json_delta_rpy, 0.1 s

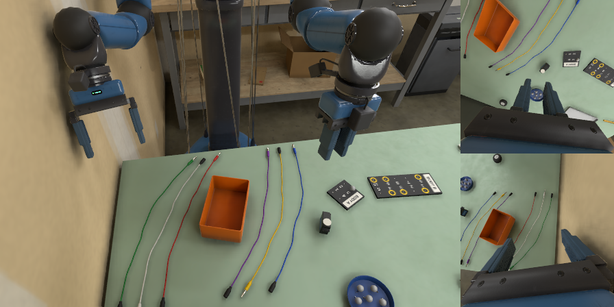R 609 -195 241, 49 20 -85, 38 -92 0, 94. L 633 244 247, 13 -6 -99, -35 93 -10, 27. Camera 1038 45 682, -67 -1 -74, 0 100 -1

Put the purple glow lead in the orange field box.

{"right": {"position": {"x": 0.1, "y": 0.2, "z": 2.7}}, "left": {"position": {"x": 7.0, "y": -7.5, "z": 0.3}, "rotation": {"roll": -1.1, "pitch": -0.8, "yaw": 3.8}}}
